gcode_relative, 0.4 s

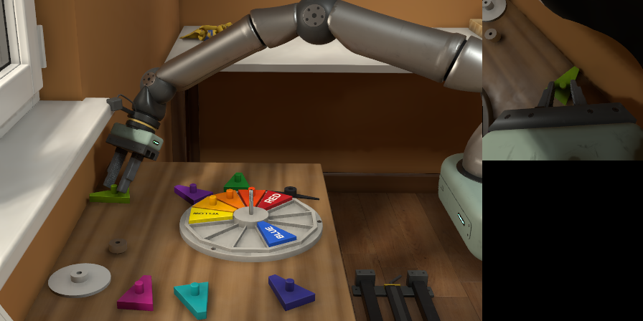R 787 -84 32, 36 47 -81, 79 -61 0, 31. Base. Camera 500 1226 603, 2 -93 -37, -100 -3 0

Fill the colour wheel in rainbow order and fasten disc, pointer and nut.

G91 G1 X0.0 Y0.0 Z-0.4 A0.0 B0.0 C0.0 S0.0
